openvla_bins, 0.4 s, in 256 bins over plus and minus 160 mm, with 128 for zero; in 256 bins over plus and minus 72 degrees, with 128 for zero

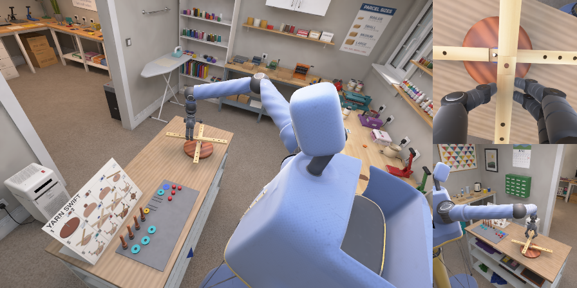R -195 -59 1489, -10 76 64, -7 64 -77, 27, tips 0 -25 175, 15 25 177, -15 25 177. Base. Camera 1093, 13 -75 -65

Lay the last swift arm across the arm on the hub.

136 126 139 128 128 127 21 128 128 128 128 128 128 128 128 128 128 128 128
